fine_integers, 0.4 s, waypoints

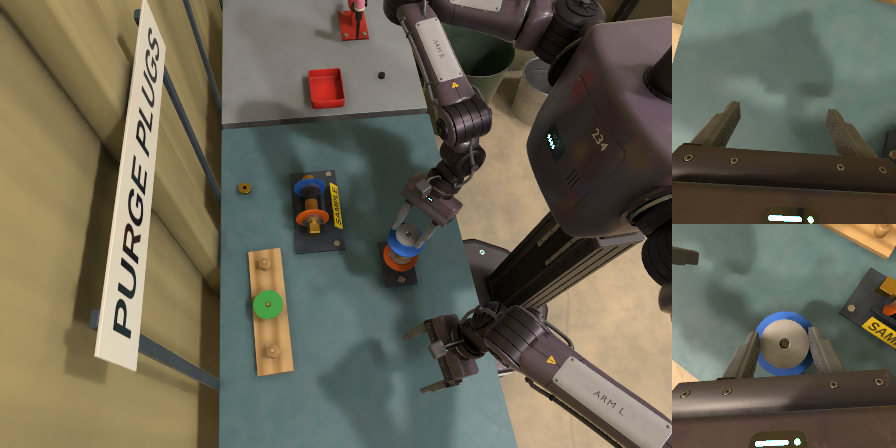R 383 5 976, 44 32 -84, 59 -80 0, 53. L 414 261 914, 50 5 -87, 10 -100 0, 95. Base. Camera 615 379 1819, -9 -44 -89, -99 16 1
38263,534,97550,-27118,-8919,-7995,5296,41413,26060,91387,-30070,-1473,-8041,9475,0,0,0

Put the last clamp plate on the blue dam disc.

38358,524,96246,-27114,-8916,-8007,6996,41409,26075,91386,-30068,-1470,-8041,9475,-13,12,1
